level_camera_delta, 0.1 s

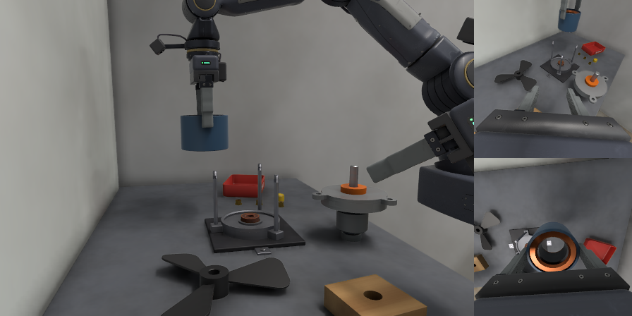R -66 31 710, 1 100 0, -19 0 98, 96. L 187 78 420, -64 53 55, 65 0 76, 56. Base. Camera 235, 0 15 99, 100 1 0

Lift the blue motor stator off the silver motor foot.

R475509526500500501490 L500500500500500500500 B500500500
